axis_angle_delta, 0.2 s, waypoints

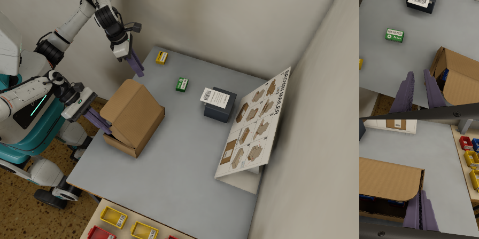R 432 6 129, 70 -10 -70, -12 -99 2, 2. L 457 266 194, 35 5 -94, 37 -93 9, 22. Base. Camera 819 -383 1010, -15 50 -85, 95 32 3

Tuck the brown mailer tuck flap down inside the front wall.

right position: 0.0 -0.1 -0.1; rotation: 0.62 0.78 0.08 0.4; gripper: 0.0
left position: 0.3 -0.9 3.0; rotation: -0.20 0.47 0.86 22.0; gripper: 4.6
base: 0.0 0.0 0.0
